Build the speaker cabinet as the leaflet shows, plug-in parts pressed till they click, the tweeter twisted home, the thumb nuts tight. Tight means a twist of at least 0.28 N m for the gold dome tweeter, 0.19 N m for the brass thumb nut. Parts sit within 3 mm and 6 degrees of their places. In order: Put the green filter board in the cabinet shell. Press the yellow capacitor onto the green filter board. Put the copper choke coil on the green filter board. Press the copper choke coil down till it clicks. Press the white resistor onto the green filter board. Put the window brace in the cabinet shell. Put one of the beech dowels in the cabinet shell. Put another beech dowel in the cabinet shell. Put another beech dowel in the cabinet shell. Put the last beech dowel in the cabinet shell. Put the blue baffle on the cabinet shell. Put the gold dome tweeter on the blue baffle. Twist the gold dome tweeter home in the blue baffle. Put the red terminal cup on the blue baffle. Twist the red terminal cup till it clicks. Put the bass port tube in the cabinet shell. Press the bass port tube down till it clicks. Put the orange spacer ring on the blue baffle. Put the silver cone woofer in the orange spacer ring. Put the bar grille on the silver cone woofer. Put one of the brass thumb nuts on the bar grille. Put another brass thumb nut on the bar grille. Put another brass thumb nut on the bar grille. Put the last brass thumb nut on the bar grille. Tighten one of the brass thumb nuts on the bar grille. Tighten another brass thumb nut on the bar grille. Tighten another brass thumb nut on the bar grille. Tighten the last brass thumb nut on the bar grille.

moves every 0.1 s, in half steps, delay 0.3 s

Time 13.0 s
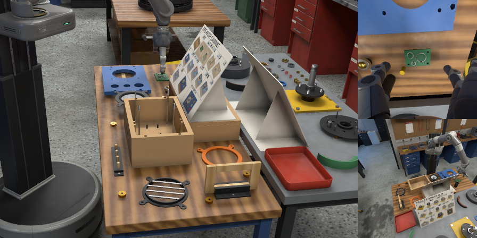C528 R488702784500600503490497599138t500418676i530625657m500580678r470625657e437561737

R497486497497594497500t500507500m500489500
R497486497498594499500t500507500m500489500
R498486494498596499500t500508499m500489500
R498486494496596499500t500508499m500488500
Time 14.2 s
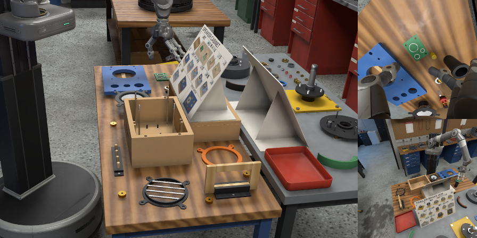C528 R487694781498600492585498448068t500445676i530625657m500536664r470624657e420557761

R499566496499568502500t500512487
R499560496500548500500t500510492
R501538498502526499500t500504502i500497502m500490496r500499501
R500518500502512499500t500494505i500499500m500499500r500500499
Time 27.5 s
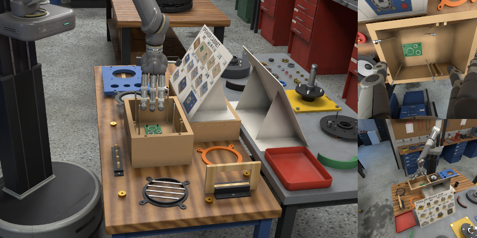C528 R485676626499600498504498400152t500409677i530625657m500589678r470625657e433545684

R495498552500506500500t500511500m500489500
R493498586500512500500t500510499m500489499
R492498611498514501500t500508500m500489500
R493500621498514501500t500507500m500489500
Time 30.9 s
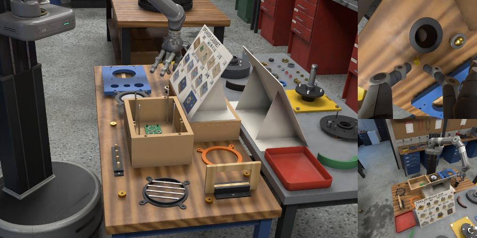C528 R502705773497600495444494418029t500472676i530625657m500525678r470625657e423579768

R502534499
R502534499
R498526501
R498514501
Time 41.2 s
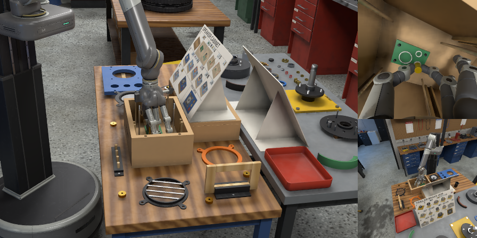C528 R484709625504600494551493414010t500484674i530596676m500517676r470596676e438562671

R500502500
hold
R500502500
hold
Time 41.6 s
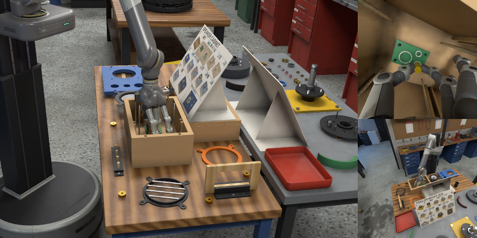C528 R484709625503600494551493414010t500484674i530596676m500517676r470596676e438562672

hold
Rt500520491m500469485
R500500500t500501500m500499500
Rt500499500m500501500
R500500500t500498500m500502500
R499490498t500498499
R499478498
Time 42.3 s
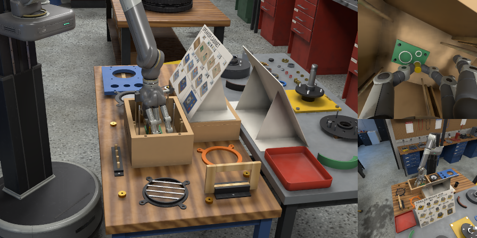C528 R484708625503600494551494414012t500483675i530596676m500517677r470596676e438562672

R500474500t500499499
R498480501
R500488500t500498500i500511494m500501500r500511494
R500494500t500497502i500517491m500502501r500517491
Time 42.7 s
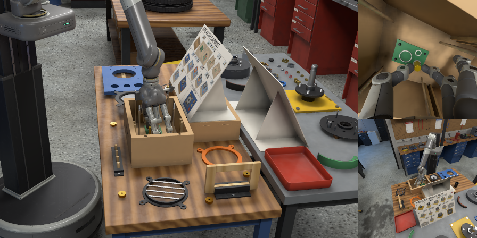C528 R484706625503600495551494414017t500480674i530596676m500520677r470596676e438560672

Rt500496502i500517490m500503501r500517490
Ri500516490r500515490
Ri500513490r500513490
Ri500510492r500510492
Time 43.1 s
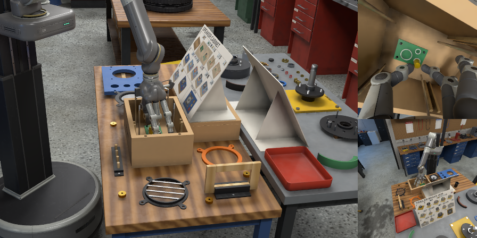C528 R484703625503600495551494414018t500478674i530604671m500520677r470604671e437558673

Rt500499500i500506495r500507495
hold
hold
R500484500
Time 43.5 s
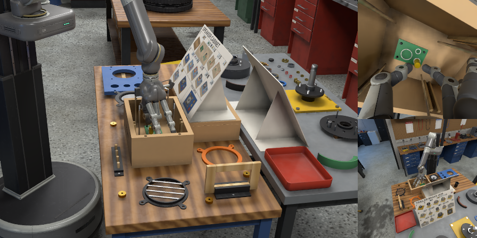C528 R484703625503600495551494414023t500476676i530620661m500522678r470619661e437558673

R500462500
R500430500
R500406500
R500404500
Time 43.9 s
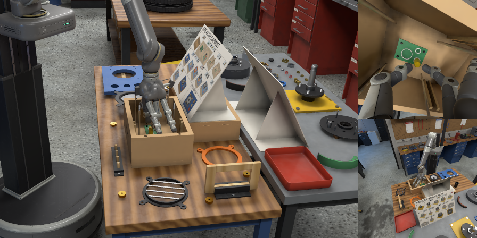C528 R484701625503600495551494414024t500475676i530625657m500522678r470624657e436557673

R500416500
R500442500
R500466500
R500486500
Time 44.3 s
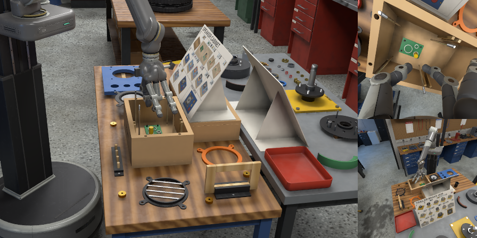C528 R484681625503600494551493414024t500475676i530625657m500522678r470624657e431545677

hold
R500500500
hold
Rm500501501
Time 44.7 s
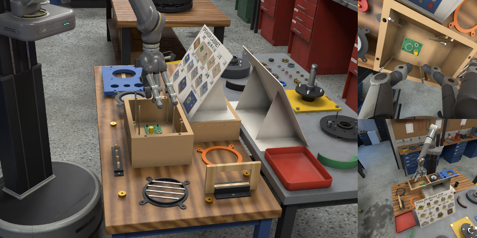C528 R484674625503600495551494414024t500475676i530625657m500522678r470624657e428539679

Rt500490504i500495504m500510504r500496504
Rt500468507i500485511m500529505r500485511
Rt500447504i500477516m500553503r500475517
Rt500442497i500472516m500555497r500471517
Ri500479511m500537495r500479511
Rt500475493m500521494
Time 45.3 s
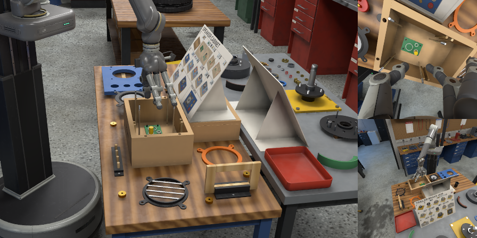C528 R484674625503600495551494414057t500459681i530615664m500540683r470616664e428540679

Rm500509497
Rt500495498
R500498500t500502499i500495500m500496500r500495500
R501486504500496500500t500511500i500487500m500488500r500488500
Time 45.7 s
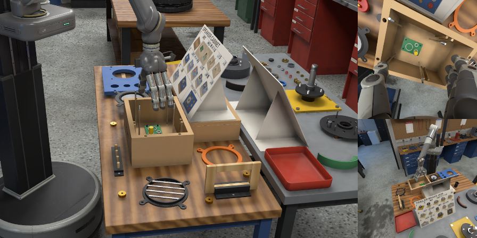C528 R484674625503600495551494414152t500411677i530592678m500587679r470591678e428540679

R502472512498490501500t500512500i500488500m500488500r500488500
R507462536496472499500t500510500i500489500m500489500r500489500
R513460563493450498500t500508500i500488500m500489500r500489500
R517478589491430497500t500506500i500488500m500489500r500489500
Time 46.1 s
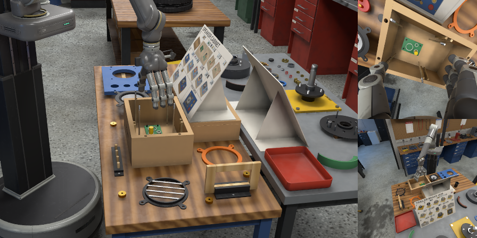C528 R484672626503600495553494415143t500415677i530582678m500581679r470582679e427539679

R519498603489416497500t500506500i500488500m500489500r500489500
R520510609488410495500t500507499i500488500m500489500r500489500
R520512607491410492500t500507499i500488500m500489500r500489500
R519518605493414490500t500508499i500488500m500489500r500489500
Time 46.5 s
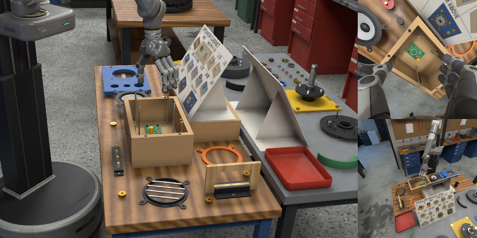C528 R487666638507599491578489439122t500424677i530570678m500569678r470571678e422530685

R518532595495420489500t500509500i500488500m500489500r500489500
R513564569498442492500t500510500i500488500m500488500r500489500
R508594541501466496500t500511500i500488500m500488500r500488500
R503610518501484498500t500511500i500488500m500488500r500488500
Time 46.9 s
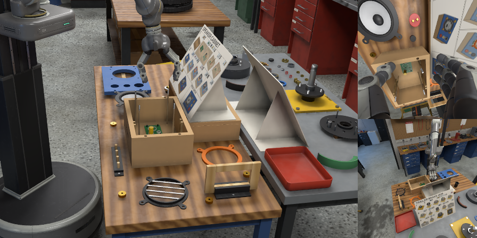C528 R491669662519598492598481504102t500431676i530556678m500557678r470558678e418526689

R501608502t500511500i500488500m500488500r500488500
R499594496t500510500i500488500m500488500r500488500
R499574496t500511500i500495500m500495500r500489500
R499548496t500512500i500495500m500494500r500494500
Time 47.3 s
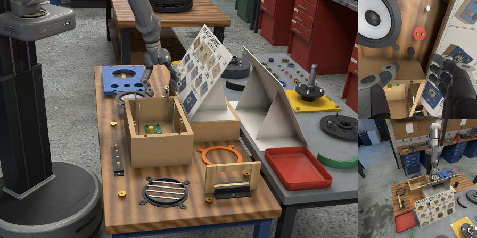C528 R494690673524597498591478536074t500444676i530540678m500541678r470542678e426536684

R499526498t500512500i500497500m500496500r500496500
R498512499t500512500
R498506499t500504499i500497499m500497499r500497499
Rt500516496i500491498m500491498r500490498
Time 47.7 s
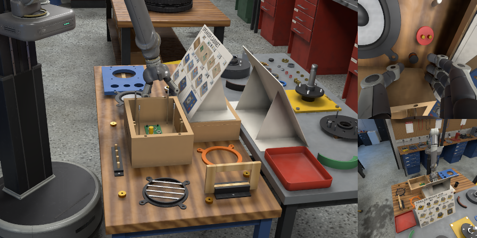C528 R494705673524597498591478535053t500456676i530532678m500532678r470531678e434548681

R500500500t500505500i500500501m500499500r500499500
Rt500513497i500495499m500494499r500494499
Rt500499502i500504501m500504501r500505501
Rt500498501i500503500
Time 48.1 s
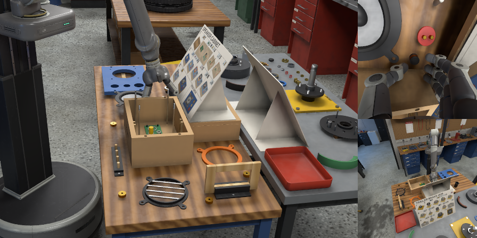C528 R493706673524597498591478534035t500468675i530526677m500526677r470526677e435549681

hold
Rr500502500
hold
R500502500499500498500
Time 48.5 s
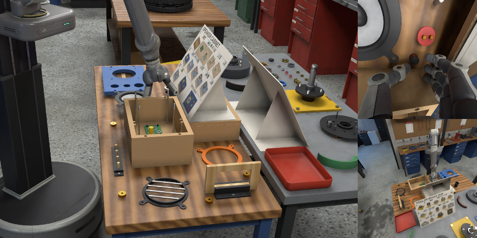C528 R494706673524597498591478534034t500470675i530528678m500528678r470528678e435549681

R498510501493498492500
R496520501488496487500
R496534501489496491500
R498542501
R499534498
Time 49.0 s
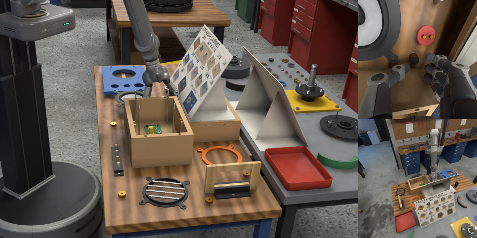C528 R494707673527596496590476536037t500469676i530529678m500529678r470529678e435549682

R500520500
R499508502
R499506502
hold
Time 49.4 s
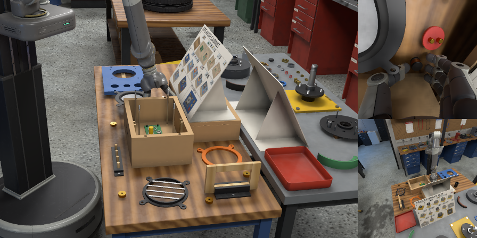C528 R493714673531595492589474538037t500469676i530529678m500529678r470529678e440555686

Rt500498501
hold
Rt500497501
hold
Rt500496502
hold
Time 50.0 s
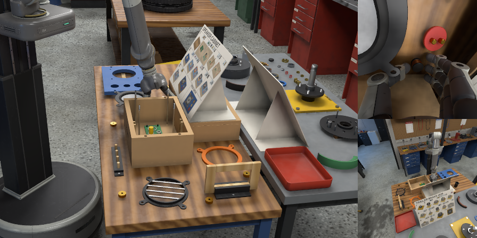C528 R493715673531595492589475538036t500470675i530529678m500529678r470529678e440556687

hold
Rt500503501i500495500m500495500r500495500
Rt500504500
Rt500505500m500495500
R502506501t500501500i500501500m500499500r500501500
Rt500507498i500498499m500497499r500497499
Rt500517494i500492498m500491497r500492498
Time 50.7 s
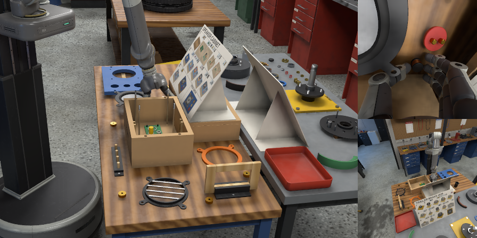C528 R493715673531595492589475538030t500472676i530525678m500526678r470526678e440556687

Rt500526489i500486496m500485495r500486496
Ri500488496
R500496500t500520492i500491497m500480494r500492497
R500488500t500511497i500498500m500481495r500498500
